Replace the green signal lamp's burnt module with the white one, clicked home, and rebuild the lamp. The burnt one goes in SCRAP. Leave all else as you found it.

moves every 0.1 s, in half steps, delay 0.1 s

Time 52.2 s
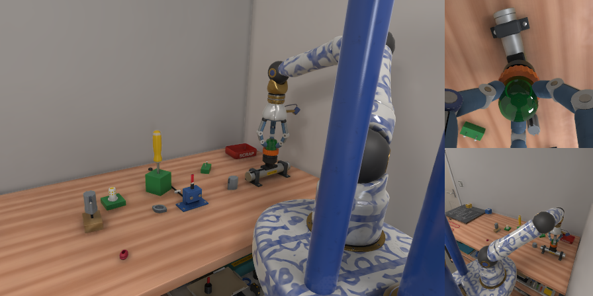C519 R551589523500600500486500401035t500474646i522512646m478512646e599501462

R500484500
R500478500
R500476500
R500464500
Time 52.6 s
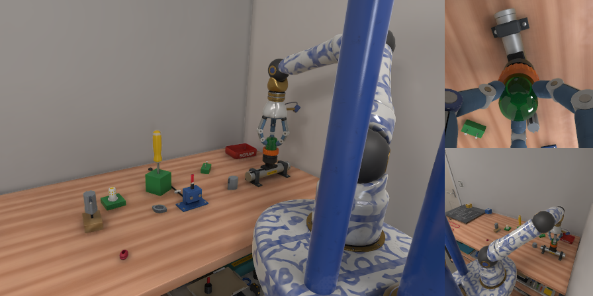C519 R551587523500600500486500401035t500474646i522512646m478513646e599500461

R500446498
R500430496
R500446494498502500500e501486488
R499464482498508500500
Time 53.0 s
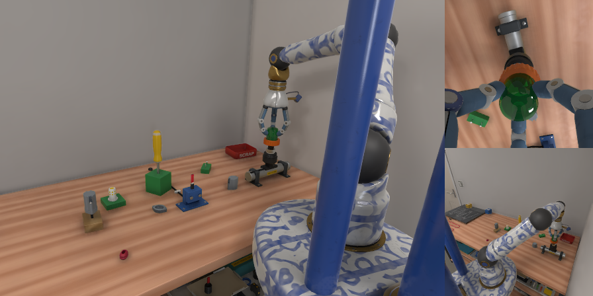C519 R550576523500600500486500401035t500475646i522513646m478513646e598497458

R498482462498516500500
R495504440500524500500
R494522426500528500500
R492534418498532500500
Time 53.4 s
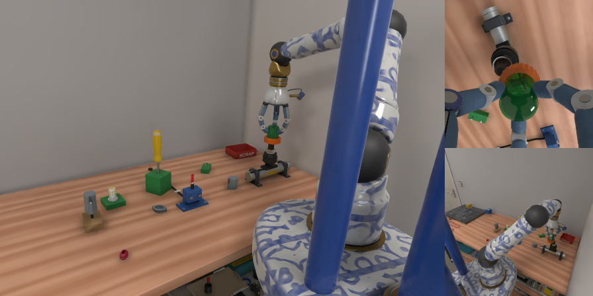C519 R550574514500600500473500404035t500475646i522513646m478513646e599491453

R491544414498534500500
R492560420498532500500
R494574432498528500500
R495586450498520502500
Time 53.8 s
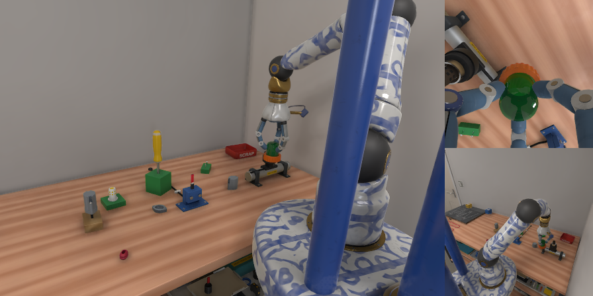C519 R548585496500600500451500413035t500475646i522513646m478513646e598484444

R498590466500514502500
R499580480500508500500e494526534
R497566490
R498550498
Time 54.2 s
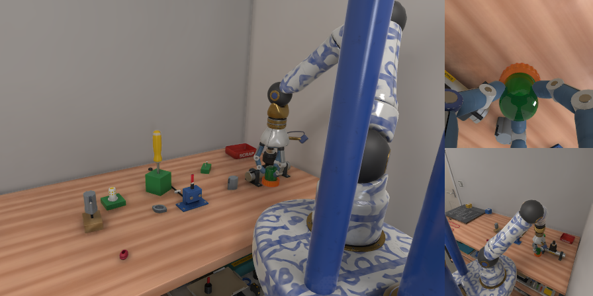C519 R548603490500600500443500418035t500475646i522513646m478513646e595487449

R500538500
R500530500
R500526500
R500516500
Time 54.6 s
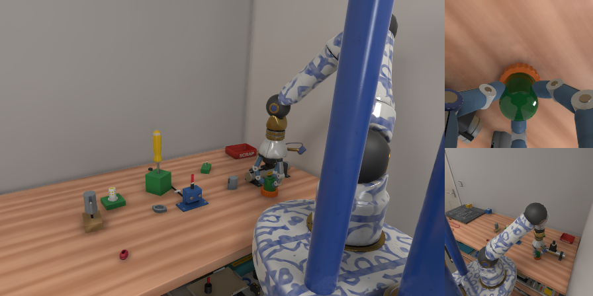C519 R547611490500600500443500418035t500475646i522513646m478513646e594491454

hold
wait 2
R500500500
R502504498
R502508498
